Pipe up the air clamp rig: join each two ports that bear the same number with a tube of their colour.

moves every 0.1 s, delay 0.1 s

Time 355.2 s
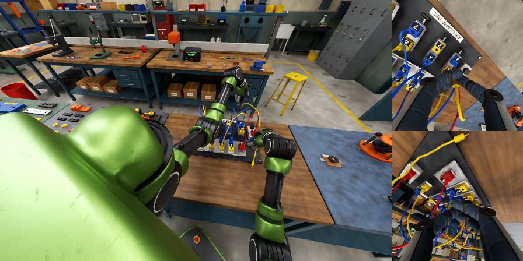C546 R570631360475584549438525426000t500497642i512499643m488501643e558640251 L577623434520598499587482546000t500507643i512501643m488485647e513605355 E549546

Rt500496501
R504501495500501500500t500495501i500508503m500507502
R509505491499503500500t500490502i500514503m500509502
R520512483499506500500t500486502i500516502m500512501
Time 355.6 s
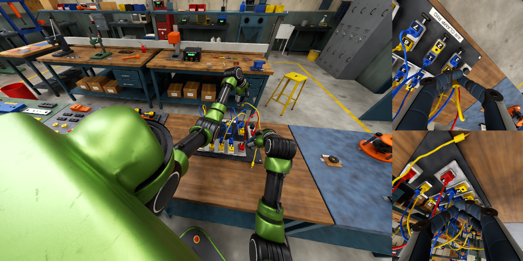C546 R570632360475584549438525426000t500492644i512504646m488508646e558640251 L577623434520598499587482546000t500507643i512501643m488485647e513605355 E549546

R532518475498509500500t500488501
R542524467497512500500i500508500
R547527462496514500500t500498500
R549530459496514500500i500501499 L503494495500502501500
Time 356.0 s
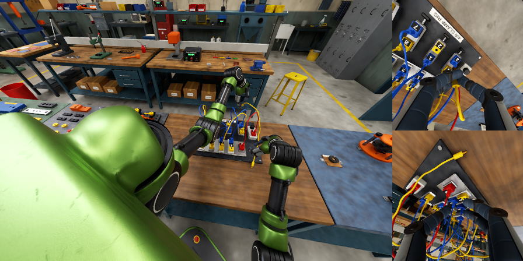C546 R577636354478584549433524430022t500479645i512519647m488518647e560644245 L577623434520598499587482546000t500508643i512501643m488485647e514605355 E549546

R550530458496515500500 L508487491500505502500
R551530458496515500500 L517475481500510503500
R551530458496516499500 L526465471501514504500
R551530458496516499500t500501500i500499500 L533459461501517504500
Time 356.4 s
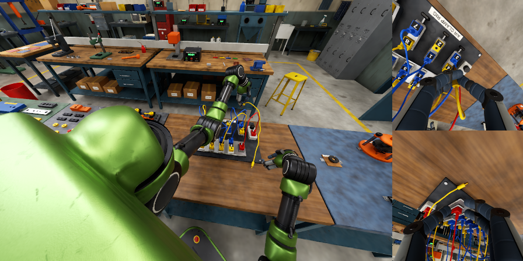C546 R596647340487587548421520442024t500479645i512520646m488520647e562649235 L579620432519598498589484542000t500508643i512501643m488485647e515603356 E549546

R551530458497516499500 L536457454502519504500
R549529459497515499500 L536458449503520504500
R546528461497514499500 L535459447503520504500
R538523467497512499500 L535460445503519504500
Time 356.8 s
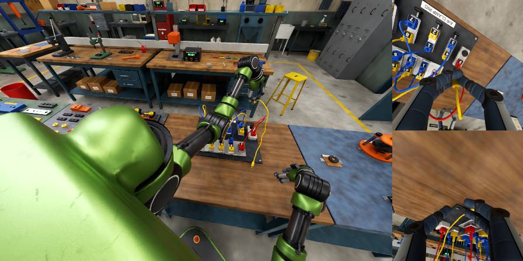C546 R613657327496589546412519457023t500479645i512519646m488520647e563652226 L590607419514599497597487523000t500508643i512501643m488485647e524596354 E549546

R528518475498510499500 L534461444503519504500
R517511484 L535462443504519504500
L535463443504519504500
L535464443504519504500
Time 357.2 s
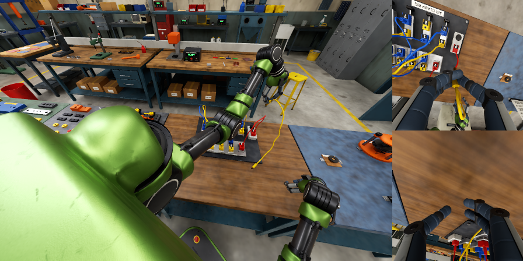C546 R624664318502590544407519467023t500479645i512519646m488520647e563653222 L602594401508600499600492500000t500508643i512501643m488485647e533591349 E549546

L535464443503519504500
R500499499 L535465443503519503500t500492497m500518492
L534465442503519503500
L532466442503519503500
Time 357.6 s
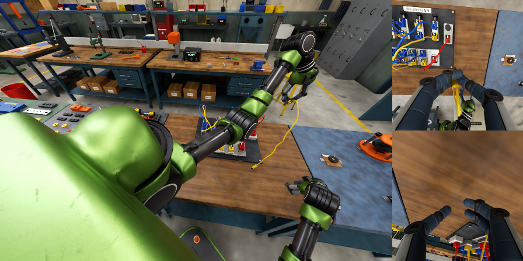C546 R625665317503590544407519468023t500480645i512519646m488520647e563653221 L614583383504600502598497479000t500508644i512501643m488486647e544582341 E549546

L530466442504518503500
L525471450503516502500
L519477460502513502500
L511485475501508501500
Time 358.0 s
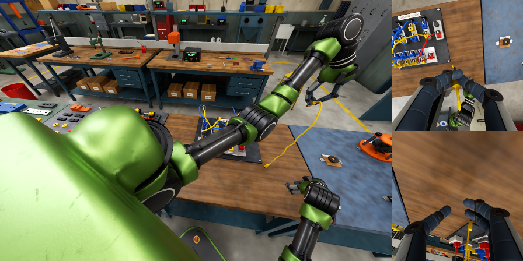C546 R625664317503590544407519468023t500480645i512519646m488520647e563653222 L624572365501600506591501459000t500508644i512501643m488486647e552572333 E549546

hold
hold
L499499499
hold
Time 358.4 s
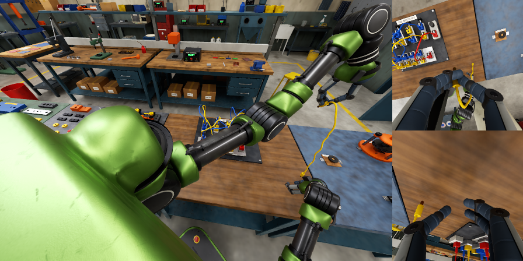C546 R625664318503590544407519468023t500480645i512519646m488520647e563653222 L627569359501600507588503453000t500508644i512501643m488486647e555568329 E549546

hold
hold
hold
hold
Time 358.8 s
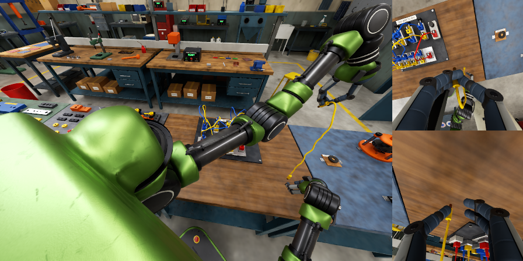C546 R625664317503590544407519468023t500480645i512519646m488520647e563653222 L627569359501600507588503452000t500508644i512501643m488486647e555568329 E549546

L498500499
hold
hold
hold
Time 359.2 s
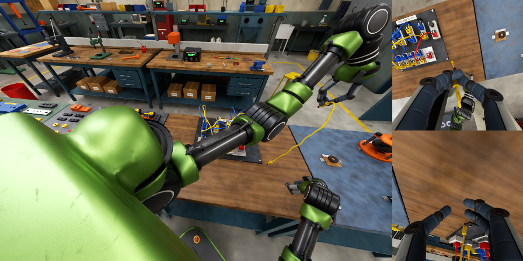C546 R625664317503590544407519468023t500480645i512519646m488520647e563653222 L627569359501600507588503453000t500508644i512501643m488486647e555568329 E549546

hold
hold
hold
hold
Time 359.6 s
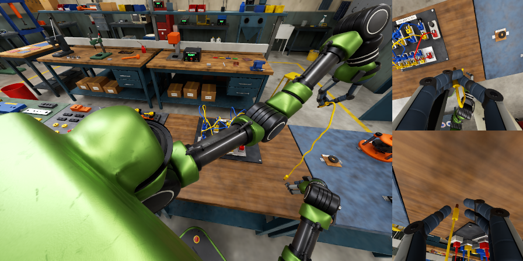C546 R625664317503590544407519468023t500480645i512519646m488520647e563653222 L627569359501600507588503453000t500508644i512501643m488486647e555568329 E549546

hold
hold
hold
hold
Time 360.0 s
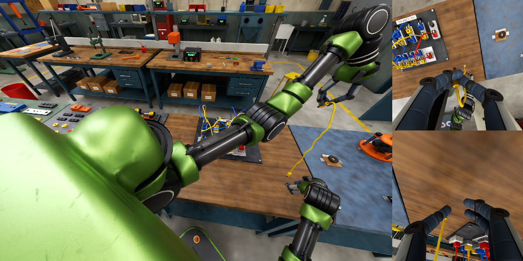C546 R625664317503590544407519468023t500480645i512519646m488520647e563653222 L627569359501600507588503453000t500508644i512501643m488486647e555568329 E549546

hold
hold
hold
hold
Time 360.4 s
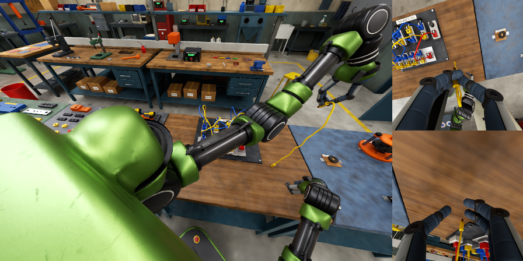C546 R625664317503590544407519468023t500480645i512519646m488520647e563653222 L627569359501600507588503453000t500508644i512501643m488486647e555568329 E549546

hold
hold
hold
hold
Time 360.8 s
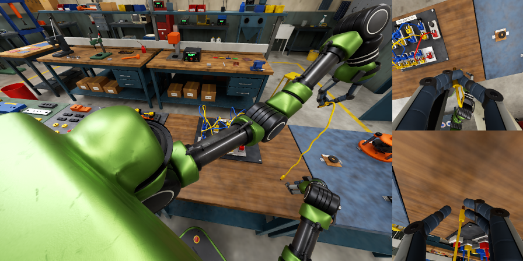C546 R625664317503590544407519468023t500480645i512519646m488520647e563653222 L627569359501600507588503453000t500508644i512501643m488486647e555568329 E549546

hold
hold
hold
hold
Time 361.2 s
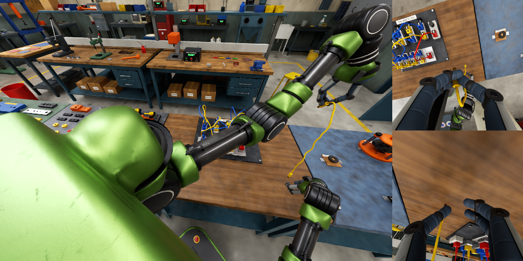C546 R625664317503590544407519468023t500480645i512519646m488520647e563653222 L627569359501600507588503453000t500508644i512501643m488486647e555568329 E549546

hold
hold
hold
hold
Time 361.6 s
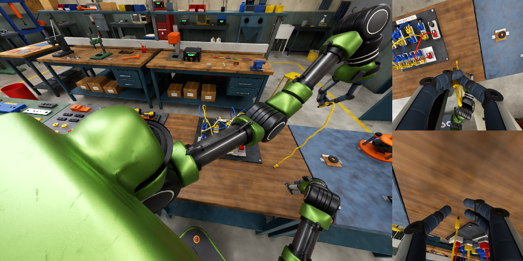C546 R625664317503590544407519468023t500480645i512519646m488520647e563653222 L627569359501600507588503453000t500508644i512501643m488486647e555568329 E549546

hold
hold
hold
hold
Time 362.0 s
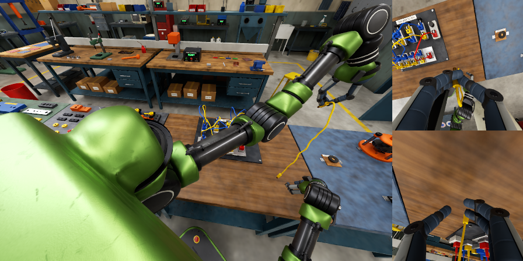C546 R625664317503590544407519468023t500480645i512519646m488520647e563653222 L627569359501600507588503453000t500508644i512501643m488486647e555568329 E549546

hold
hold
L498504499
L498508499
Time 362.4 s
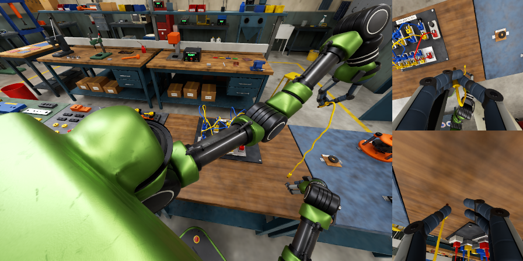C546 R625664317503590544407519468023t500480645i512519646m488520647e563653222 L627569359501600507588503453000t500508644i512501643m488486647e555568329 E549546

L498513500501501501500
L498513501
L498509500
L499505500500500500500
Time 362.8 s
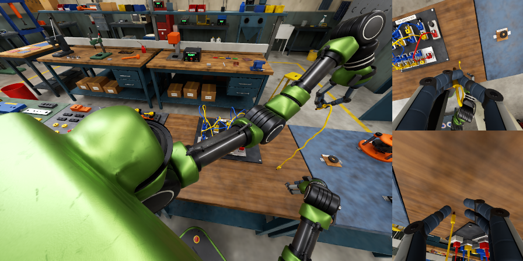C546 R625664317503590544407519468023t500480645i512519646m488520647e563653222 L627572359500600507588503452000t500508644i512501643m488486647e554571329 E549546

L499501499
hold
hold
hold
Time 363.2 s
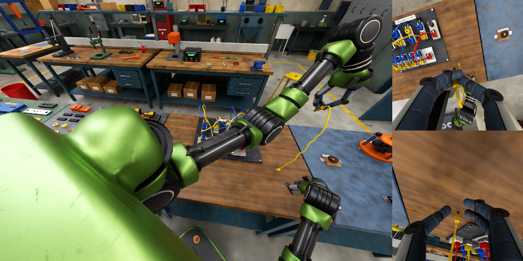C546 R625664317503590544407519468023t500480645i512519646m488520647e563653222 L627574359500600507588504452000t500508644i512501643m488486647e554573329 E549546

hold
hold
R497502507503500500500
R494505515506500500500 Li500504498m500518491
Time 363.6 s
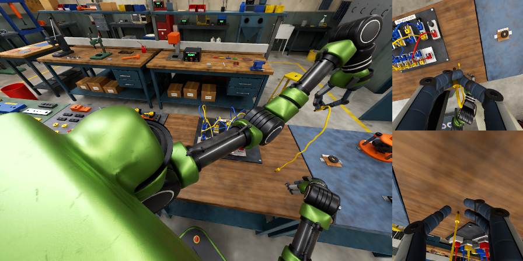C546 R625664317503590544407519468023t500480645i512519646m488520647e563653222 L627574359500600507588504452000t500508644i512501643m488486647e554573329 E549546

R490509526510501500500
R488510532513501500500
R487510532513500500500
R489509527512500500500
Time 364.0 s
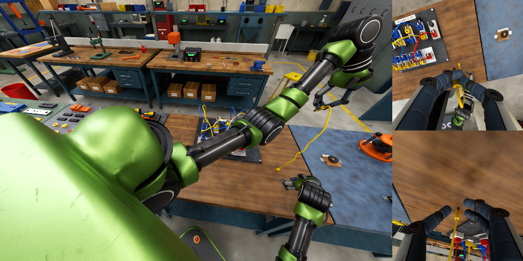C546 R622667325503585552407521470023t500480645i512519646m488520647e561654222 L627574359500600507588504452000t500508644i512502643m488487646e554573329 E549546

R492505517508500500500
R496503508
hold
hold
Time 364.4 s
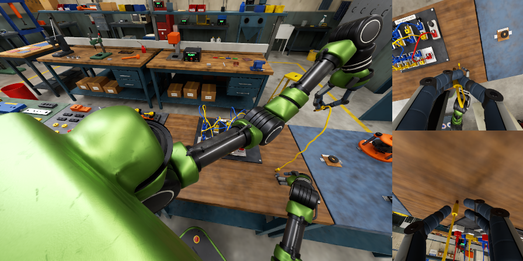C546 R620669332503580560407524472023t500480645i512519646m488520647e560654221 L627574359500600507588504452000t500508644i512502643m488487646e554572329 E549546

hold
R499501502t500502500i500498500m500497499
R500502505t500507498i500495499m500493498
R500504509t500502500i500498500m500498500
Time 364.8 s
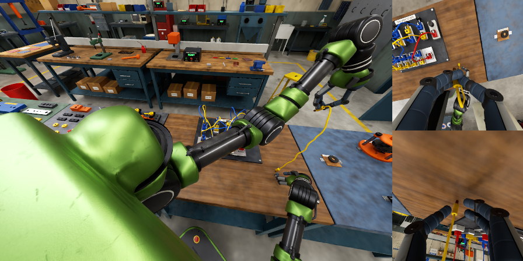C546 R620670333503579561407524473021t500481645i512518646m488519646e560654221 L627574359500600507588504452000t500508644i512502643m488487646e554573329 E549546

R500505512499499500500t500510497i500492498m500492498
R500505515t500498501i500501501m500502501
R500504516
R500503514
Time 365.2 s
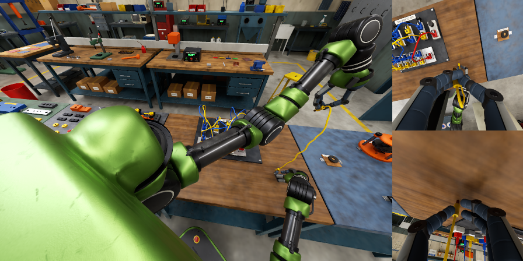C546 R620671337502580560407524472012t500486644i512514646m488514646e561653224 L627574359500600507588504452000t500508644i512502643m488487646e554572329 E549546

R500501511
Ri500501500
hold
hold
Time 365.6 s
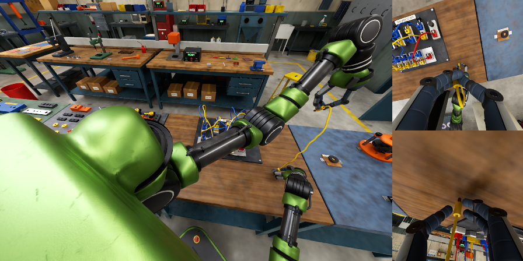C546 R620672340502580560407524472018t500482645i512517647m488517647e562652227 L627574359500600507588504452000t500508644i512502643m488487646e554573329 E549546

hold
Rt500504500i500495500m500495500
hold
Rt500504500i500495500m500495500
Rt500504500i500494500m500495500
Rt500504500i500494500m500495500
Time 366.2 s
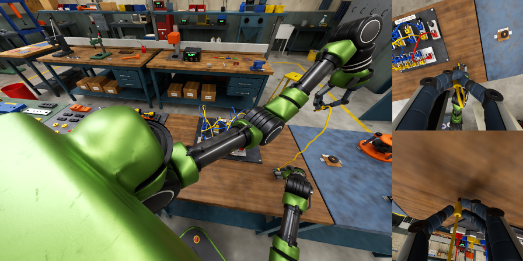C546 R620672340502580560407524472011t500485645i512513647m488513647e562652227 L627574359500600507588504452000t500508644i512502643m488487646e554573329 E549546

Rt500499500i500494500m500499500
Rt500499500i500494500m500500499
Rt500513494i500491496m500488495
Rt500526486i500484490m500479490
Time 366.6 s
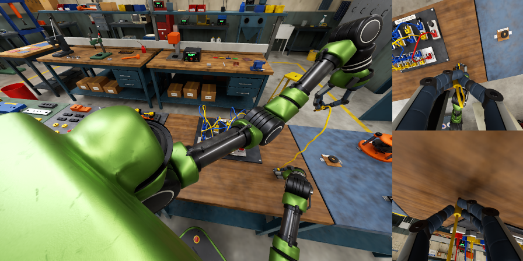C546 R620672340502580560407524472007t500486646i512507647m488512648e562652227 L627574359500600507588504452000t500508644i512502643m488487646e554573329 E549546

Rt500532480i500479486m500472486
Rt500528483m500470484
Rt500524486i500486492m500468483
Rt500517491i500491495m500470484
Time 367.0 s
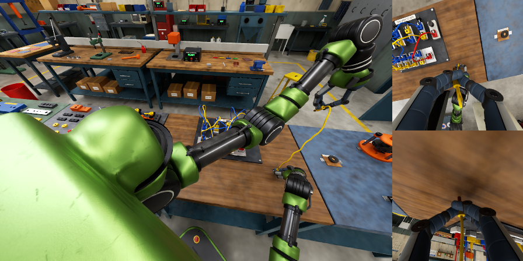C546 R620672340502580560407524472000t500494642i512497641m488514648e562652227 L627574359500600507588504452000t500508644i512502643m488487646e554573329 E549546

Rt500512495i500495498m500474488
Rt500507498i500499500m500479490
Rt500507498i500499500m500480491
hold
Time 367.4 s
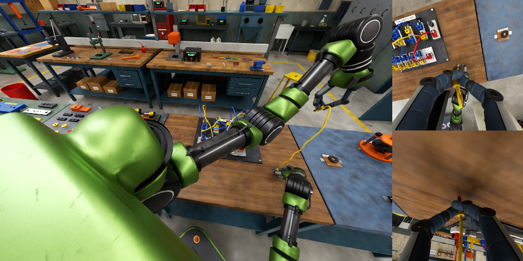C546 R620672340502580560407524472000t500492643i512498642m488514648e562652227 L627574359500600507588504452000t500508644i512502643m488487646e554573329 E549546

hold
hold
R495496502499499499500 L494502506499498499500
R490492505499498499500 L489505514498495498500
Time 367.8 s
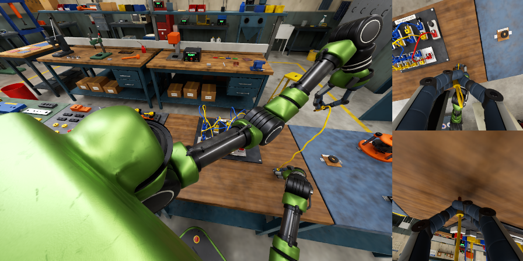C546 R620672340502580560407524472000t500491644i512499643m488513648e562652227 L627574359500600507588504452000t500508644i512502643m488487646e554573329 E549546

R481484510498496499500 L480511529495490497500
R473477514498495499500 L472516541494486497500
R466471517497493498500 L465521551492482496500
R462469519497492498500 L461523555492480496500
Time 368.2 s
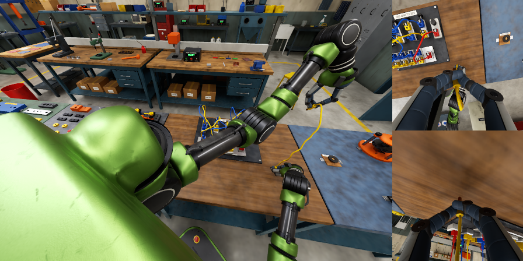C546 R615668343501581559408524468000t500491644i512499643m488513648e562651230 L622577367502600503592499460000t500508644i512502643m488487646e550577334 E549546

R460468518497492498500 L458524556492480496500
R459467518498492498500 L457524555492480496500
R458468517498492498500 L456524554492480495500
R458468517497492498500 L455524553493479495500
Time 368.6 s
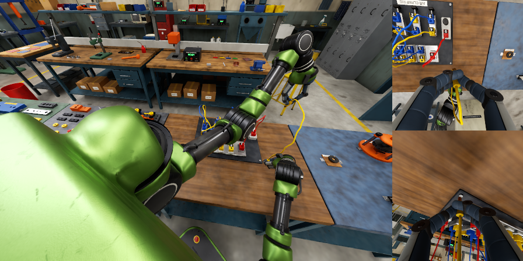C546 R603658349498583556412525459000t500491644i512499643m488513648e560649235 L610585385507600495598492482000t500509644i512502643m488487646e540585344 E549546

R457468518497492497500 L454526552493479495500
R457468519497492497500 L454527551493479495500
R457469520497492497500 L455529551494479495500
R457470521497492498500 L455531549494479495500
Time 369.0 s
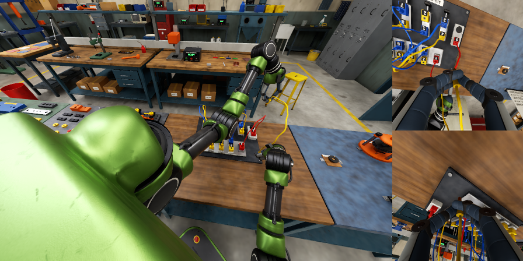C546 R589648355496585553417527451000t500491644i512499643m488513648e558645243 L595593403515598489599486507000t500509644i512502643m488487646e528593352 E549546

R458471521497492498500m500480490 L456533547494479495500
R459473521497493498500 L456537543493479495500
R461476520497493499500 L456542539493478494500
R464481520497493501500 L456546534492478494500
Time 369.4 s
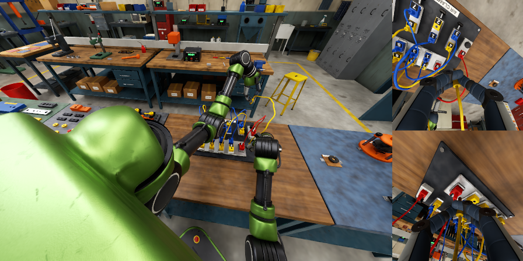C546 R577640362494587550422527443000t500491644i512499643m488513648e554640252 L583603417522596486594482528000t500509644i512502643m488487646e516600357 E549546

R468487518496493502500 L458552528492478494500
R472494517496494503500 L462556522491479494500
R478504514496495503500 L467559516492482495500
R483514511497495503500 L473560511493485496500
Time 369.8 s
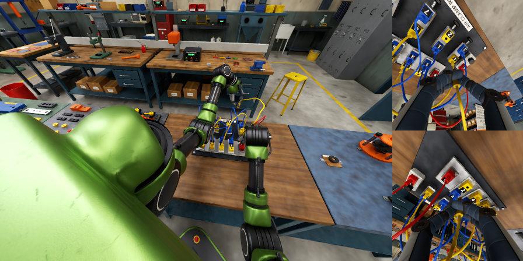C546 R565634368490589545427524437000t500491644i512498643m488513647e552634259 L569619429533593484583480552000t500509644i512502643m488487646e505610356 E549546

R489526507 L482557506495490497500
R494534503499498501500 L490552502497494499500
R497536500 L495544500499497499500
R499533499 L498536498
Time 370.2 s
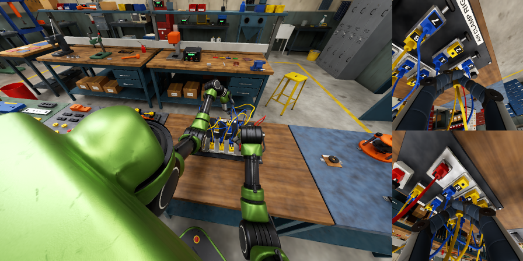C546 R559641372485590541429519432000t500491644i512498643m488513647e551633260 L561640433540590482572481567000t500509644i512502643m488487646e499619352 E549546

R500525498 L499525498
R500516498 L499516498
R500508498 L500507498
hold
